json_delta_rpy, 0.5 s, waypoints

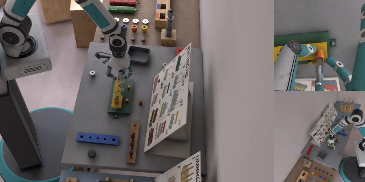R 456 -153 74, 0 0 -100, 99 12 0, 32, tips 0 -24 146, 107 -35 134, 14 19 146, -14 19 146, -107 -34 134. Base. Camera 191 -1216 1346, 19 59 -79, 95 -31 0

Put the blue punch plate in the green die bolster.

{"arm": {"position": {"x": -0.2, "y": -0.4, "z": 49.5}, "grip": 0.21, "thumb": {"thumb_x": 0.0, "thumb_y": 0.1, "thumb_z": 0.1}, "index": {"index_x": 6.0, "index_y": -1.4, "index_z": -5.0}, "middle": {"middle_x": 0.2, "middle_y": 0.5, "middle_z": 0.0}, "ring": {"ring_x": -0.4, "ring_y": 0.5, "ring_z": 0.1}, "little": {"little_x": -6.0, "little_y": -2.0, "little_z": -5.0}}}
